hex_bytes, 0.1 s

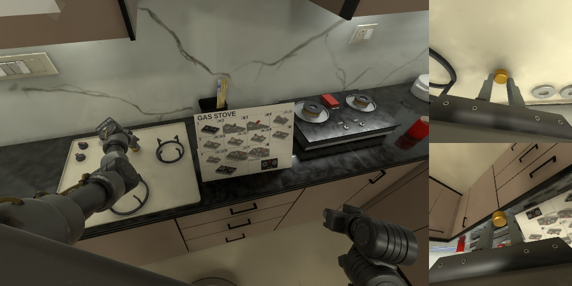R 353 580 215, 14 83 54, -97 0 24, 29. L -393 742 612, 9 94 34, -97 0 26, 29. Base. Camera 770, 0 76 65, 100 0 0

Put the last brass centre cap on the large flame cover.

800800800800800800CB37CF800770800800800CA9800800800
